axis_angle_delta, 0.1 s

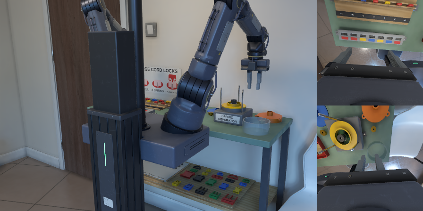R 403 -305 190, 0 0 -100, 1 -100 0, 28. L 332 415 197, 0 0 -100, 0 -100 0, 110. Base. Camera -914 -741 442, 78 57 -24, 58 -81 -2

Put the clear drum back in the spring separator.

right position: -2.1 -4.1 -2.4; rotation: -0.90 0.42 -0.11 0.2
left position: 0.0 0.0 0.0; rotation: 0.53 -0.85 -0.03 0.1
base: 0.0 0.0 0.0
